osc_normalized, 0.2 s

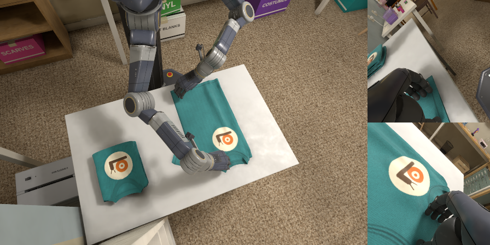R 527 -429 18, 5 -4 -100, 65 76 0, 46, tips 15 16 124, 21 77 125, 4 78 126, -13 78 121, -27 79 110. L 245 -182 18, 0 0 -100, 65 76 0, 46, tips 15 -17 124, 21 -77 125, 4 -78 126, -13 -78 122, -28 -80 109. Base. Camera 478 -675 922, -16 35 -92, 87 50 4

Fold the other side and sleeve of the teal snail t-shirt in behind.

[-0.001, -0.005, -0.005, 0.000, 0.000, 0.000, 0.04, 0.000, 0.000, 0.000, 0.000, 0.000, 0.000, 0.000, 0.000, 0.000, 0.000, 0.000, 0.000, 0.000, 0.000, 0.000, -0.001, 0.000, -0.009, 0.000, 0.000, 0.000, 0.03, 0.000, 0.000, 0.000, 0.000, 0.000, 0.000, 0.000, 0.000, 0.000, 0.000, 0.000, 0.000, 0.000, 0.000, 0.000, 0.000, 0.000, 0.000]
